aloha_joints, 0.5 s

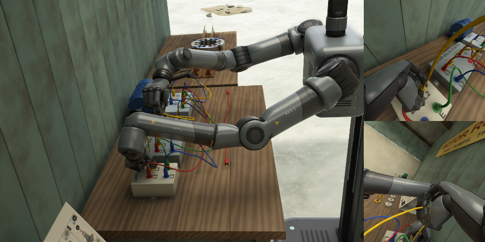R joints 73 12 -41 68 93 -44 -23, 623 250 245, 0 60 -80, 24 78 58, 0, tips 17 40 107, 24 49 108, 6 45 63, -14 43 56. L joints 55 28 3 48 60 -99 -6, 664 268 74, -49 -44 -75, -85 43 31, 0, tips 7 -36 106, 24 -50 109, 6 -45 63, -14 -43 56. Torso joints 595. Base. Camera 361 1353 814, 15 -87 -47, -99 -12 -10
[0.963, 0.495, 0.059, 0.833, 1.043, -1.736, -0.096, 0.00, 0.007, -0.036, 0.106, 0.024, -0.050, 0.109, 0.006, -0.045, 0.063, -0.014, -0.043, 0.056, 1.276, 0.208, -0.723, 1.194, 1.621, -0.773, -0.405, 0.00, 0.017, 0.040, 0.107, 0.024, 0.049, 0.108, 0.006, 0.045, 0.063, -0.014, 0.043, 0.056, 0.595, 0.000, 0.000, 0.000]

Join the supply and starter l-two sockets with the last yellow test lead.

[0.984, 0.486, 0.049, 0.783, 1.045, -1.712, -0.117, 0.00, 0.021, -0.061, 0.092, 0.022, -0.029, 0.091, 0.006, -0.045, 0.063, -0.014, -0.043, 0.056, 1.277, 0.204, -0.719, 1.183, 1.628, -0.777, -0.416, 0.00, 0.018, 0.048, 0.103, 0.023, 0.042, 0.104, 0.006, 0.045, 0.063, -0.013, 0.043, 0.056, 0.595, 0.000, 0.000, 0.000]
